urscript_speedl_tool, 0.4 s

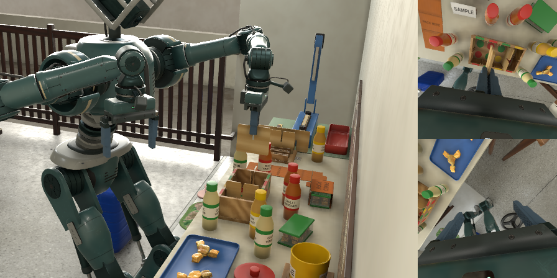R -166 443 1120, -1 100 0, -80 -1 -60, 110. L 154 475 1382, 0 100 1, -29 0 -96, 3. Base. Camera 703, 2 35 94, 100 -5 0

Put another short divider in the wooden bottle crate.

speedl(in_tool([0.000, 0.000, 0.000, 0.00, 0.00, 0.00]), a=5) # right
rq_move(0) # right
speedl(in_tool([-0.007, 0.070, 0.102, 0.00, 0.00, 0.02]), a=5) # left
rq_move(255) # left
set_base([0.000, 0.000, 0.000])
